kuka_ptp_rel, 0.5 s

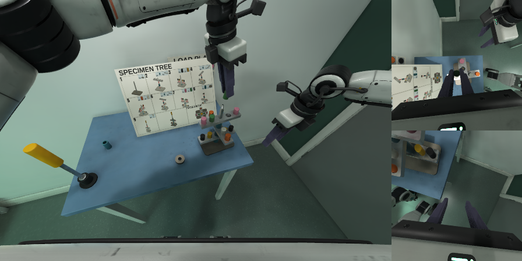R joints 113 60 -123 109 -85 70 19, 450 -302 891, 8 4 -100, 44 -90 0, 56. L joints 111 -3 -98 56 -65 77 -10, 539 -111 1054, 10 -27 -96, -93 -38 0, 19. Torso joints 343. Base. Head 0 50. Camera 147 -1 1308, 65 0 -76, 0 -100 0

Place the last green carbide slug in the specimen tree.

R: PTP_REL {A1 0.07, A2 0.08, A3 0.03, A4 0.02, A5 0.05, A6 0.07, A7 -0.06}
L: PTP_REL {A1 -2.20, A2 -0.69, A3 -3.87, A4 6.00, A5 -1.12, A6 -6.45, A7 4.39}
L: GRIP(12.6)
